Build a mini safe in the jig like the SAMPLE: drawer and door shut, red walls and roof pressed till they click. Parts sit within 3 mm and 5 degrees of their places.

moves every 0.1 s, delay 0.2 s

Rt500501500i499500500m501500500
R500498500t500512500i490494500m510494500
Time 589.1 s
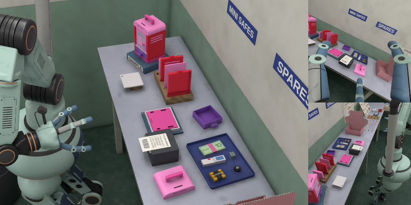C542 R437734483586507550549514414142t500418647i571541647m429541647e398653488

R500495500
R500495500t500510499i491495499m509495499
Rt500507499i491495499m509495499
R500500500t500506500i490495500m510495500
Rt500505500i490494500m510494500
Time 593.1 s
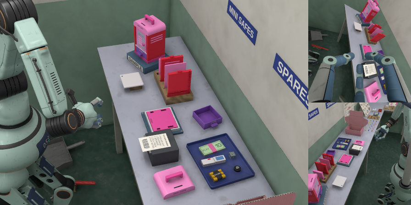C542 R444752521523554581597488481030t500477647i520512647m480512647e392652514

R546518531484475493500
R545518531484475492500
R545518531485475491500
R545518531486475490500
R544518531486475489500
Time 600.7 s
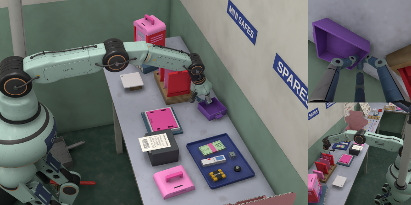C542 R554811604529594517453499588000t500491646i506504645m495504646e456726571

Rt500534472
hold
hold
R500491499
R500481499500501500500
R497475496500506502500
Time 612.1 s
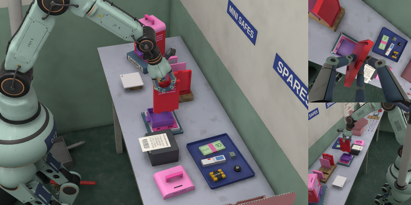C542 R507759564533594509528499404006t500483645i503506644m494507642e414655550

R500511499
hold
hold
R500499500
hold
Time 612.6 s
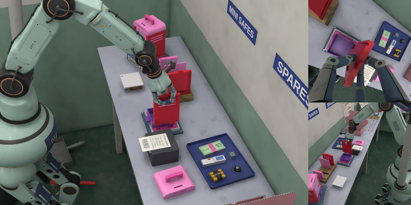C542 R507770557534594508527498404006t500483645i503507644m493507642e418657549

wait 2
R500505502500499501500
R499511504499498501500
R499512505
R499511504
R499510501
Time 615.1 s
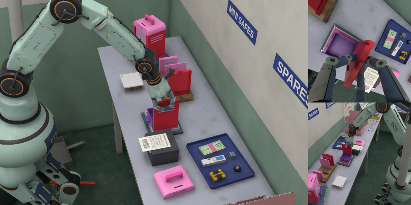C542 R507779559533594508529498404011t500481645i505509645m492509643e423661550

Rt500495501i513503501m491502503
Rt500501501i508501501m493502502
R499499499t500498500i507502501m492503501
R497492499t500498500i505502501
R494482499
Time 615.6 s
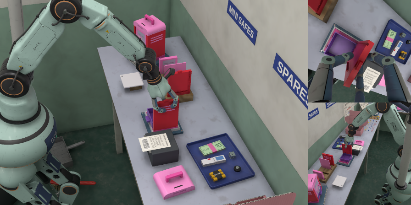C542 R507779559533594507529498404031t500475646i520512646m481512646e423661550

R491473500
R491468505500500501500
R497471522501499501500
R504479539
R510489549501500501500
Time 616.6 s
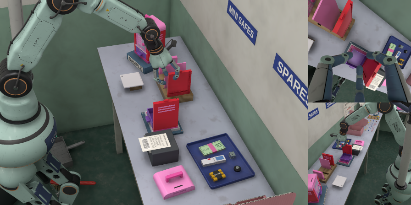C542 R509762587532594508528498404039t500472646i524514647m476514646e417658559

R515509544
R515517535500500499500
R512519520
R508517508
R504510501501500499500
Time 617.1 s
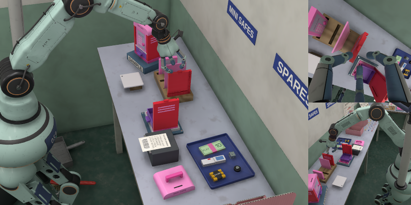C542 R517767610532594507527498404039t500472646i524514647m476514646e426667571

R501503499
hold
hold
hold
R503507500t500504500i496497500m504498500
R505514501
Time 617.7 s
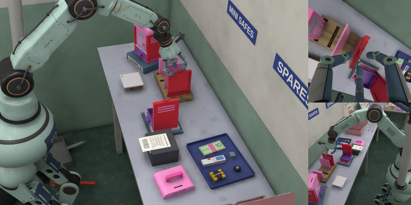C542 R519770611533594508527499404039t500472646i524514647m476514646e429671573

R507519501t500504500i495497499
R507519501t500504500i495497499m504498500
R507518502t500504500i496497500m503498500
R506514502t500504500i496498500m504498500
R503508501t500504500i496498500m504498500
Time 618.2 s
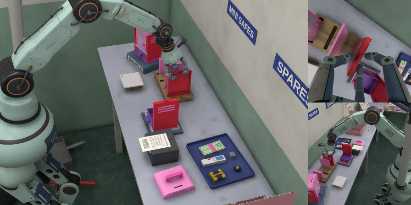C542 R521778612533594508527499404029t500477646i519511646m480512646e433675574

R501503500t500504500i496498500m504498500
Rt500499500i496497500m504498500
Ri496497500m504497500
Ri495496500m499500500
Ri495496500
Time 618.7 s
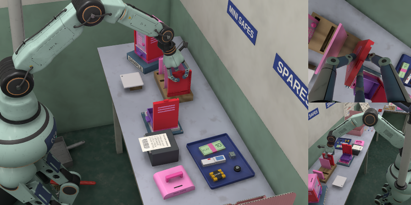C542 R523782612533594508527499404019t500481647i514509647m485509647e435678575

Ri495496499
Ri494496499
Rm500499500
Rt500515493i481488487m518489490
R500499500t500529483i468480469m533481474
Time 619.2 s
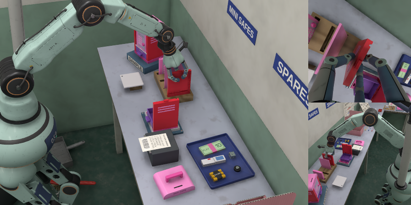C542 R523782612533594508527499404017t500479647i509506648m485509647e435678575

R500491500t500537474i462475452m538478460
R500480500i465476456m534480463
R498472498m534479464
R495468495t500535476i465476456
R482476482
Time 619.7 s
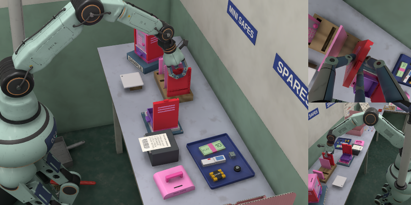C542 R523778612533594508527499404006t500482645i502505645m493506643e434676574

R469484468
R463490460
R463492459
R466496462
R470501467
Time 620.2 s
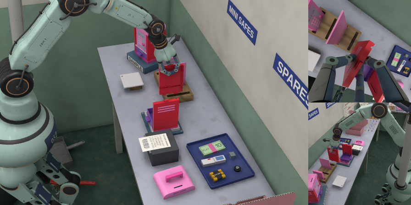C542 R511766600534594509527499404006t500482645i502506645m493506643e422662566

R482509480
R494515493
R500512499
R500504500
hold
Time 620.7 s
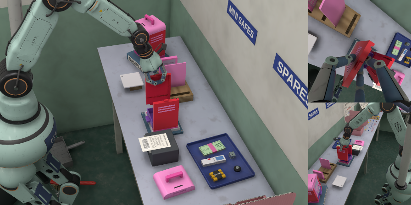C542 R499769586534594509527499404006t500483645i502506645m493506643e414656559

hold
hold
hold
hold
hold
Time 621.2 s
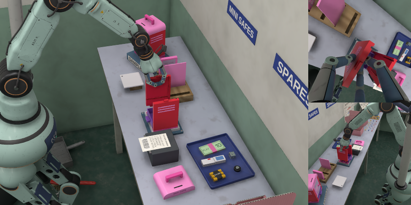C542 R499770586533594508527499404006t500483645i502506645m493506643e415656559

R500503500499498500500
R501506499498497500500
R502508498498497500500
R502509498498497500500
R501508498
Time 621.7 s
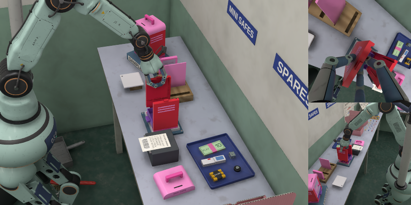C542 R499771586533594508530497405006t500483645i502506645m493506643e416656560

R500508498
R500508498
R500508499
R500508500
R500508500
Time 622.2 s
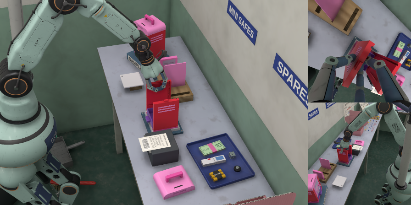C542 R500776585533594507532496405006t500483645i502506645m493506643e418658560

R500509500
R500509500
R499509500
R499511500
R500511500m533479465
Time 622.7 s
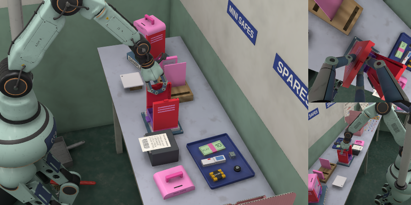C542 R500779585533594507532496405006t500483645i502506645m493506643e420660561

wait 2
R500507500t500519490i479485481m519488485
R500504500t500499500i499500500m501500500
R500501500t500498500i501501500m498501500
R500500500t500496500i503501500m497502500
R500499500t500493501i510504500m494503501
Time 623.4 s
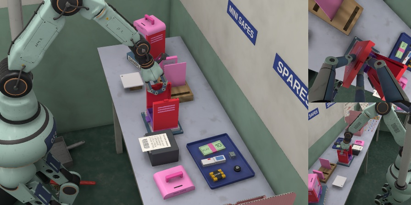C542 R500779585533594507532496405008t500482645i503507645m492507643e420660561

Rt500491501i516505500m492503502
Rt500495501i516504501m492503503
Rt500502501i509502501m494502502
R500499500t500503501i504501501m495502502
R497491499
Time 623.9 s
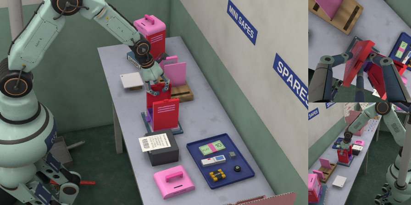C542 R500779585533594507532496405029t500472646i517512646m484511645e420660561

R494481499500499500500i501500500
R493474499498494500500i501500500
R494472501495487499500m499500500
R499479504492476499500
R505487508489467498500
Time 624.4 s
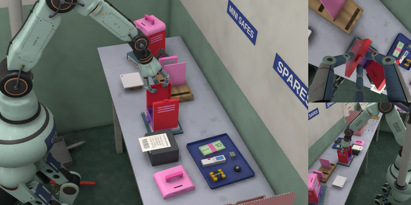C542 R498772585533594507536495407033t500475647i521512646m479512647e415656559

R509492511487463498500
R509493513486462497500
R508494516487462497500
R507495518487462497500
R507496519487461498500
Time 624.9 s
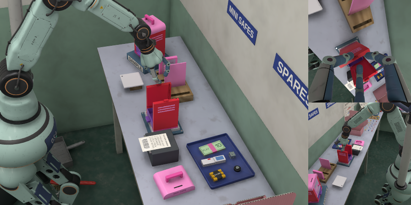C542 R500765588532594507576478439034t500475647i521512646m479512647e413655560

R508497520487462498500
R508498521487462497500
R507499523487462497500
R507500524487461497500
R507500525487461497500
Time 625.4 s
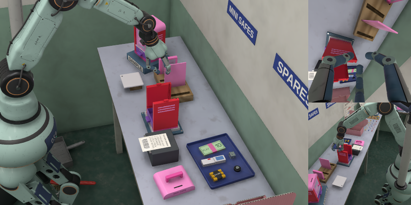C542 R504762600532594507592467519034t500475647i521512646m479512647e416658565

R507501525487461497500
R507501525487462496500
R506501525486462496500
R506501526486462497500
R506502524487462497500
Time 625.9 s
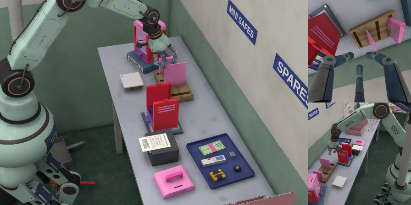C542 R508762613533594506551476582034t500475647i521512646m479512647e420663571

R506504523487463497500
R508510520489469497500
R509517517491475498500
R509520509495486499500
R507518504498495499500
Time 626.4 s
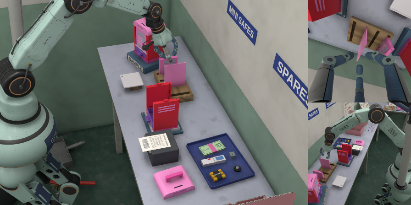C542 R511764626534594506486499599034t500475647i521512646m479512647e425669579

R504511501
hold
hold
hold
hold
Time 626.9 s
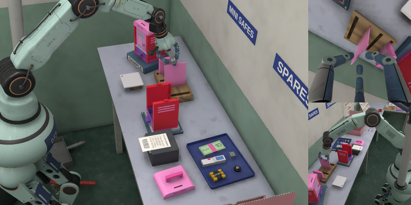C542 R514772629534594505473504596034t500475647i521512646m479512647e428675582

R502506500t500505500i496498500m505497500
R505512500501500500500
R507516501t500506500i496498500m505497500
R507516501501500500500t500506500i496497500m505497500
R505515500t500505500i496497500m505497500
R504512500t500506500i496497500m505497500
